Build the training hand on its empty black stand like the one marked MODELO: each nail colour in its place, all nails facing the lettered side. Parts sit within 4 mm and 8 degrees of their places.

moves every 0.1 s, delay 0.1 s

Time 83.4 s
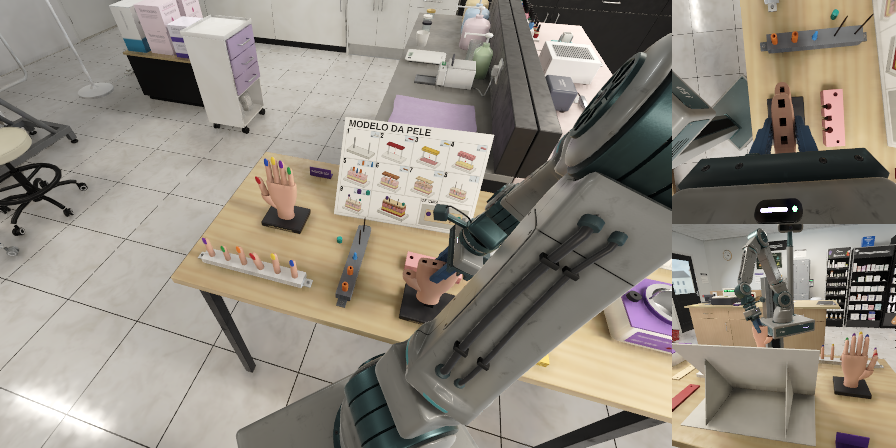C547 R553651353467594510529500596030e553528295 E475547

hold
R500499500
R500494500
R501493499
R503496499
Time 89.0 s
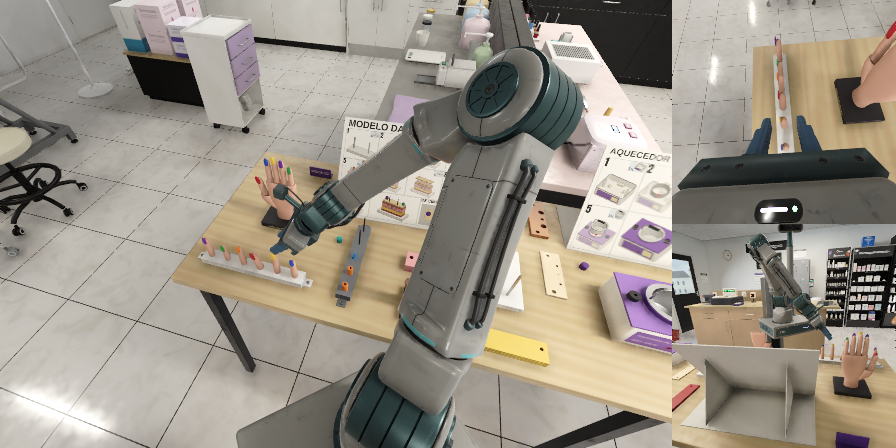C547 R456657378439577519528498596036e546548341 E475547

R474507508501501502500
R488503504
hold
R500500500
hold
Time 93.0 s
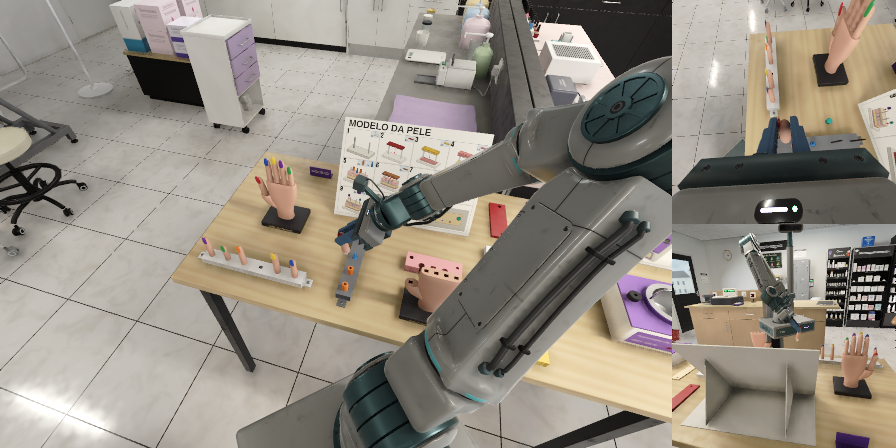C547 R506645370437575521529497596017e564535304 E475547

R544499468
R543500467500500500500
R541501465
R539503464
R535504466
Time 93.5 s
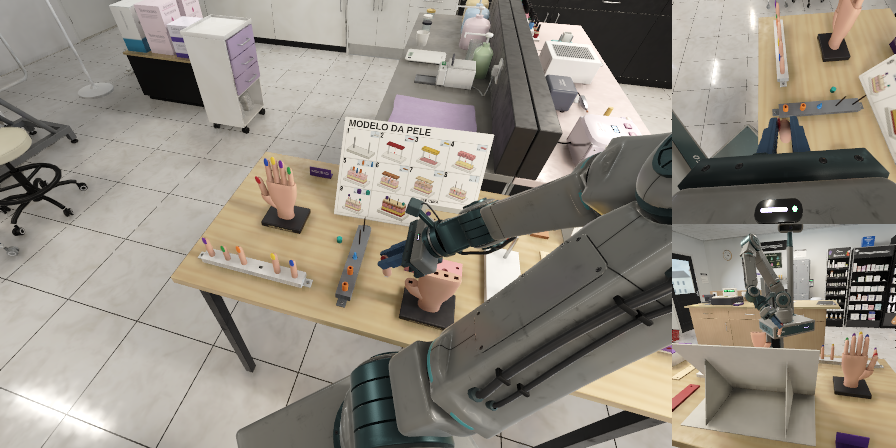C547 R527645352437575521529497596017e564531286 E475547

R527504474e501499482
R517503483e502500488
R508502492
R503500498
hold
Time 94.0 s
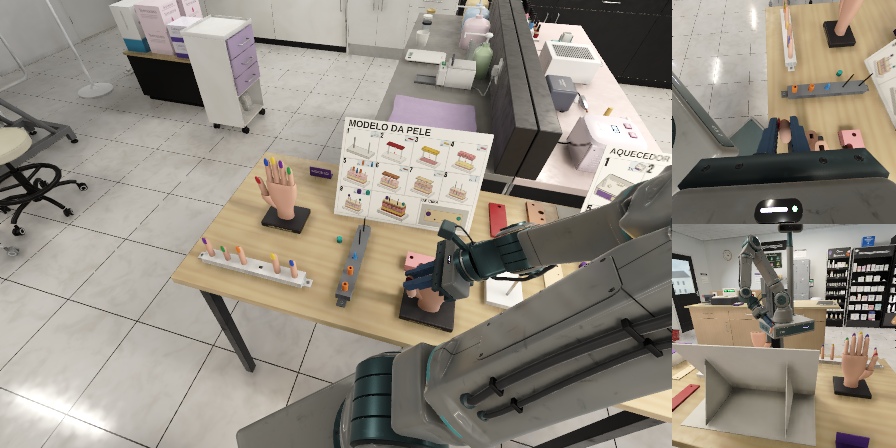C547 R535646344437575521529498596017e565531280 E475547

hold
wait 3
R501500509
R503501517501500500500
R505503524
R505504525502500499500
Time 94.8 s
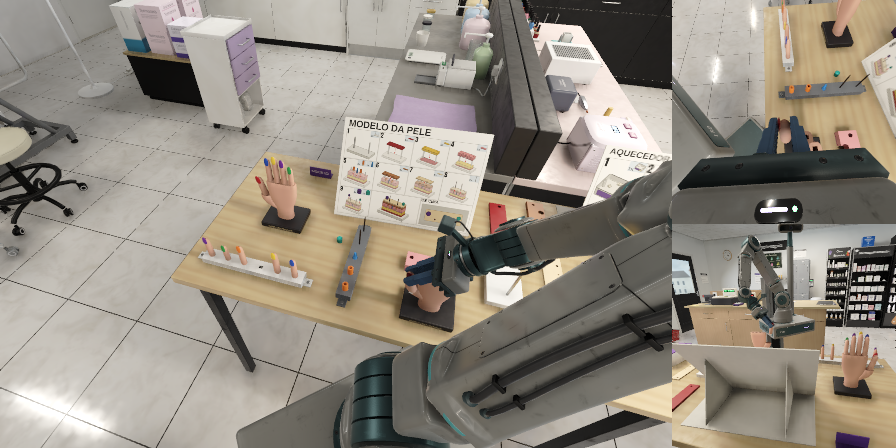C547 R536646349437574521529497596017e568533284 E475547

R504506521
R503508515
R502508508
R500507503
R499506500
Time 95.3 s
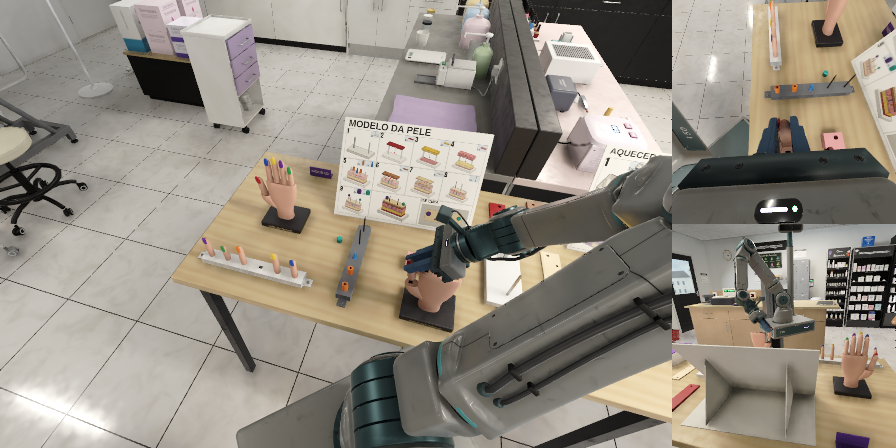C547 R538649357437575523529495596017e573538289 E475547

R500506499
R501506500
R500505500
R499503500
hold
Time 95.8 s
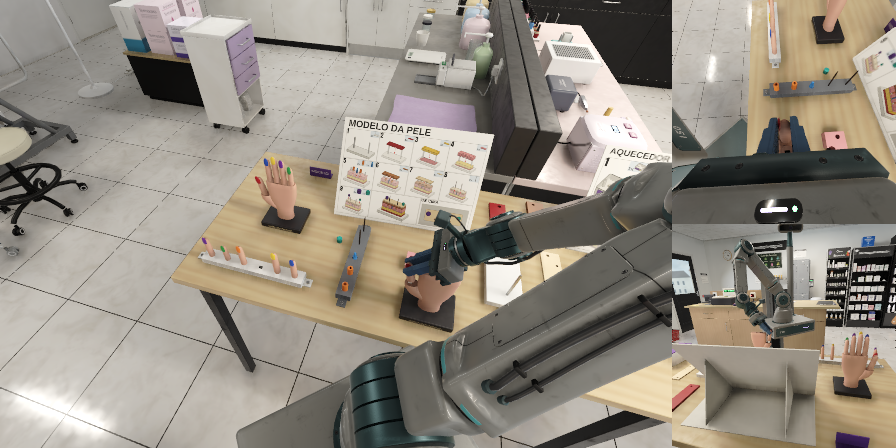C547 R538652357438575523529495596017e576539290 E475547

hold
hold
R500503500
R500506500
R500507500
R500505500500500500513
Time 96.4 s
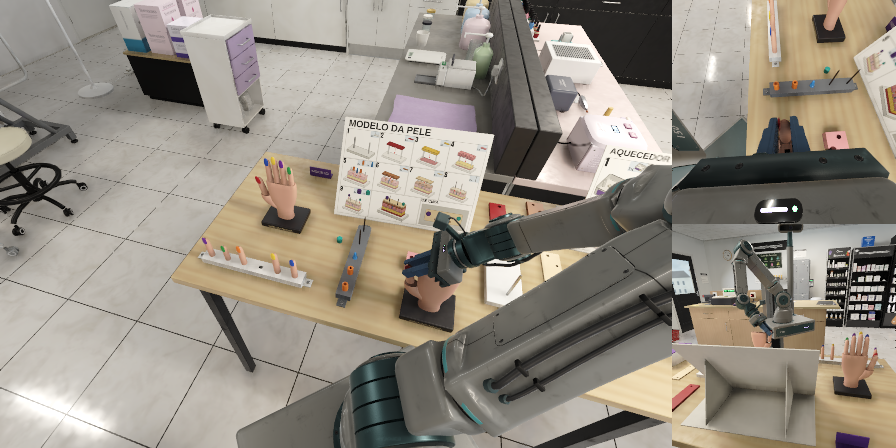C547 R538654357437575523529495596017e577541291 E475547

R500503500
R500501500
hold
R500498500
R500492500
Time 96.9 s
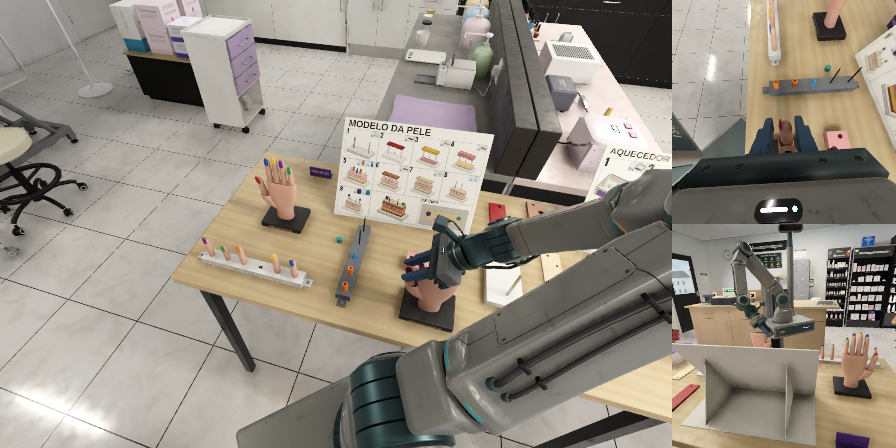C547 R538655357437575523529495596030e578541291 E475547

R498486500e490491493
R486481503e485488495
R473481506500500500506
R460491510
R453503512
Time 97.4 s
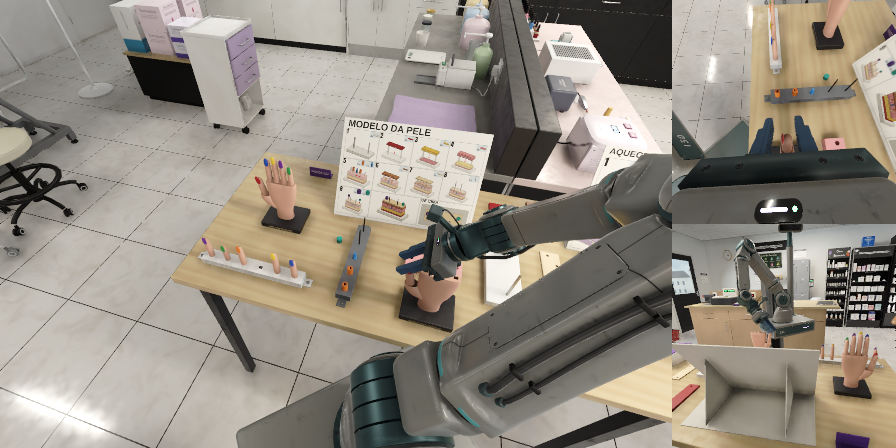C547 R531648359438575523529495596036e570536291 E475547

R450510513499500501500
R449511512
R448510512
R448510512500500500500
R449510512499500500500
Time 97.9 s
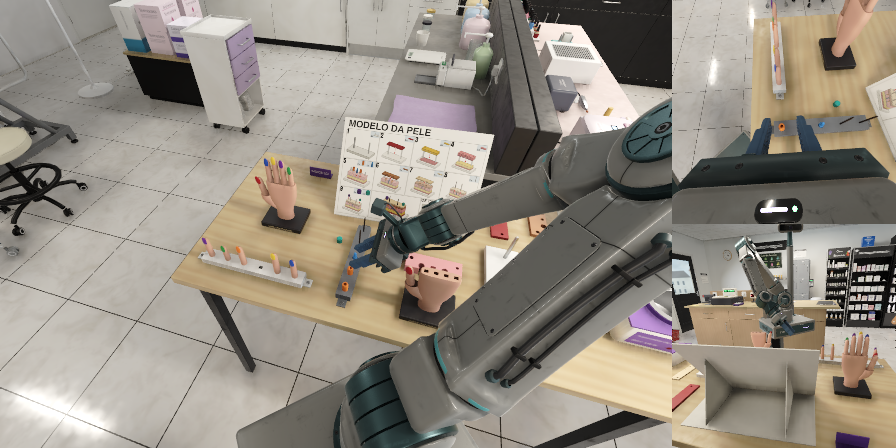C547 R502653365437575521528496596036e571541309 E475547

R450510512
R451510512
R454509511500500500500
R465507508
R478504505
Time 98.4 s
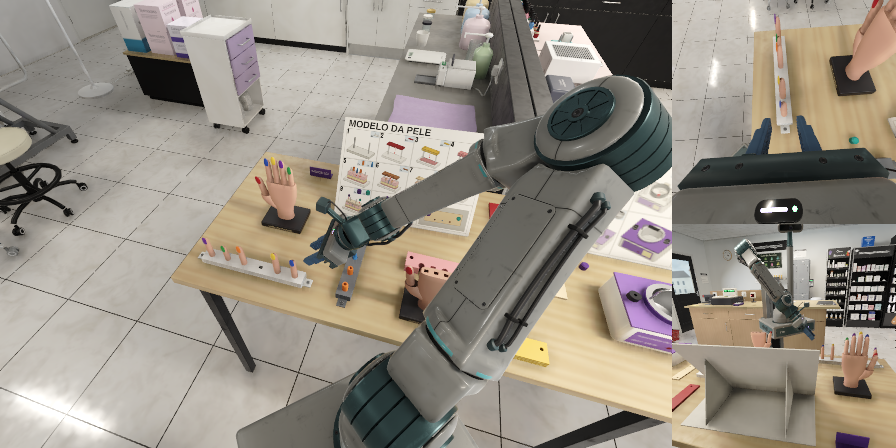C547 R478658371438575520528497596036e565549329 E475547

R490502502
hold
hold
hold
hold
R497506501
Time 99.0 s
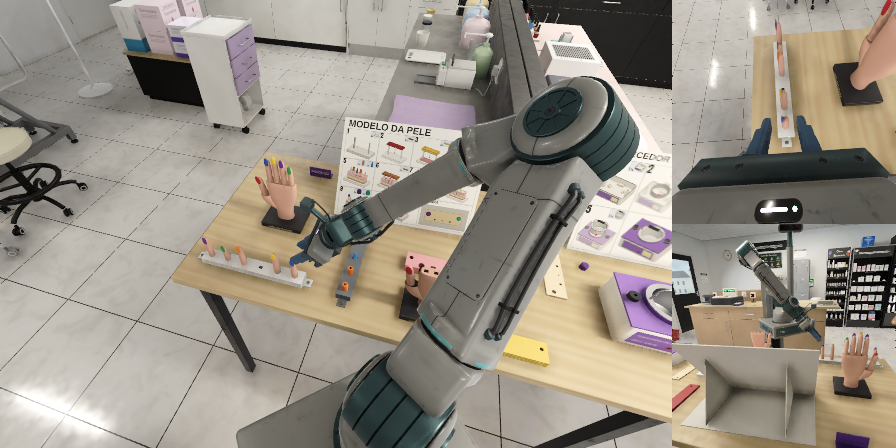C547 R475658372438575521528497596036e565550331 E475547

R493513502
R489522504
R488527504
R491525502
R495518501
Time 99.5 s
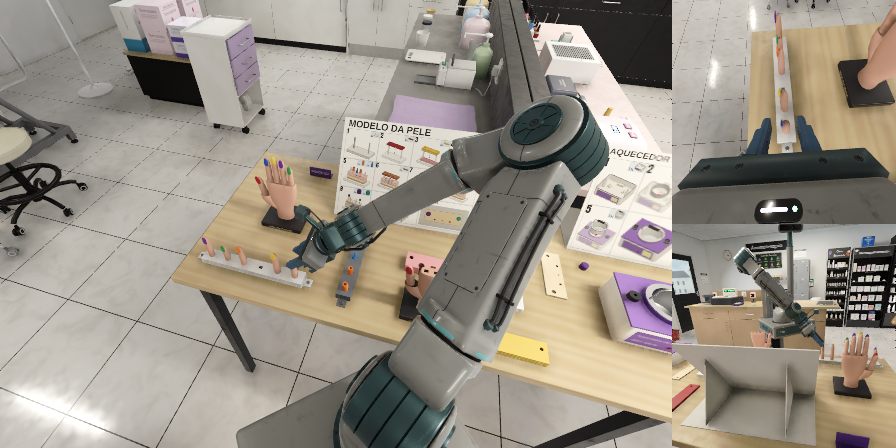C547 R471668373437575521528497596036e568564342 E475547

R498510500
hold
hold
hold
R500499500500500500464
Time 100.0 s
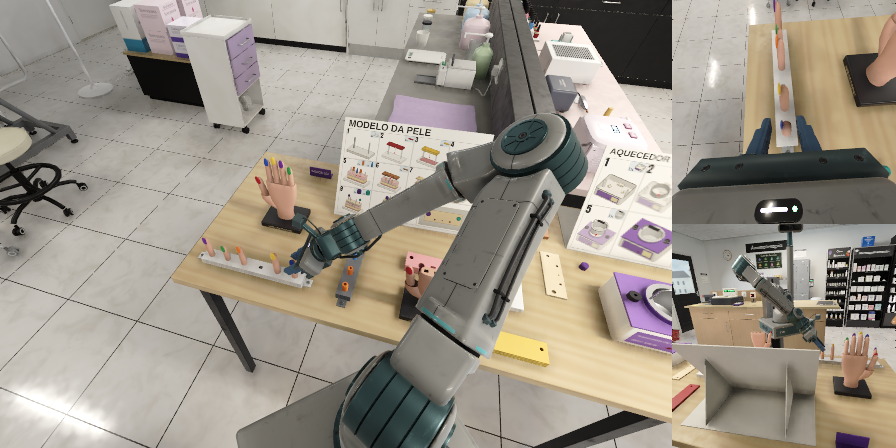C547 R470671373437575521528497596036e569568345 E475547

hold
R500500500
hold
hold
hold
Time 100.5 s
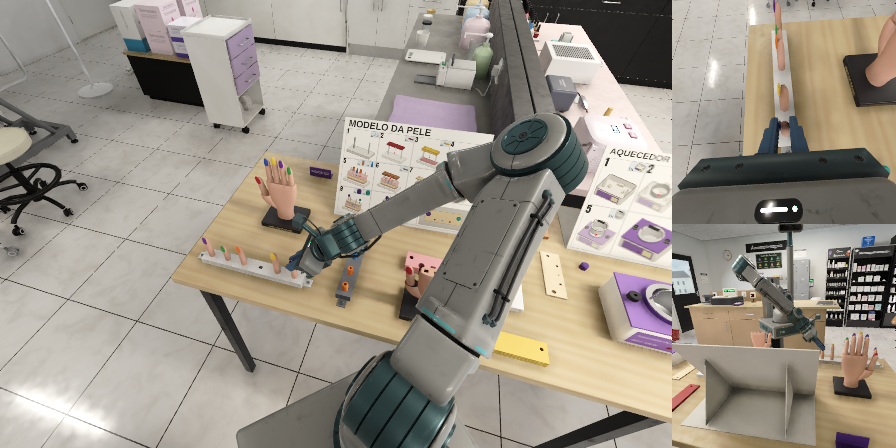C547 R470671373437575521528497596015e569568344 E475547

hold
hold
R500492500
R502482499
R511470498
R522462498
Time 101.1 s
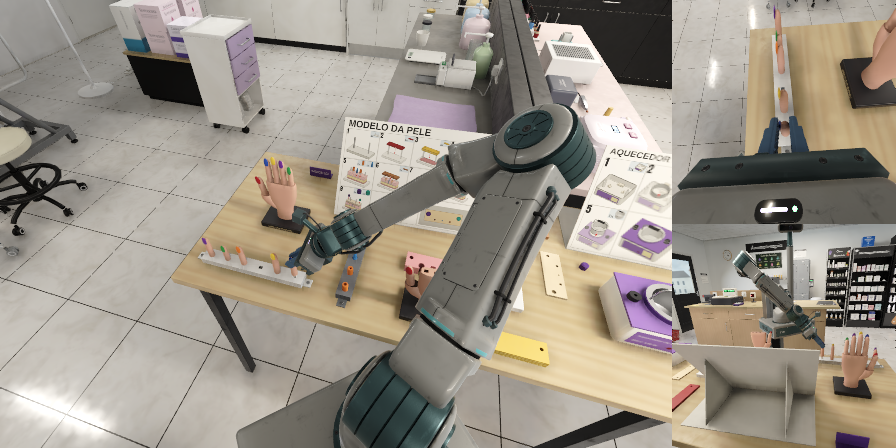C547 R472665373438575521528497596014e567559339 E475547

R533460497
R539463495e493456444
R543466493e495464444
R546468491e492469446
R546470489e489473448
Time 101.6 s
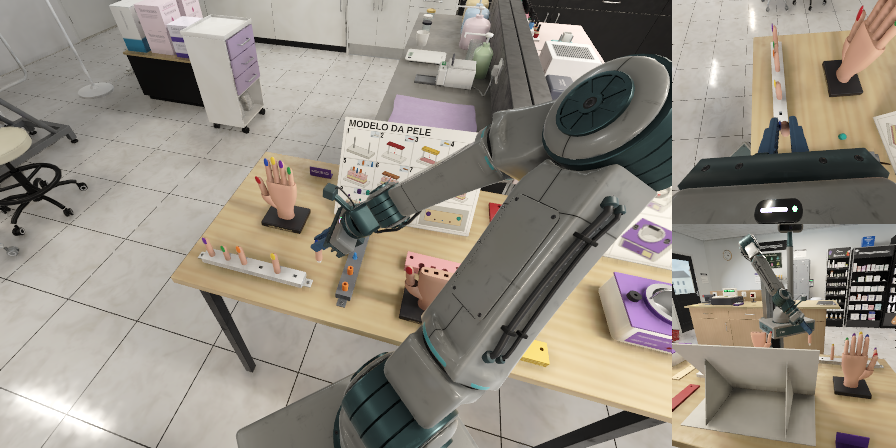C547 R492646370438575521529497596014e562536310 E475547

R546472486501500501500e486478451
R547474483e483481455
R548477481e480484460
R548480478e479488466
R547483475e479490472
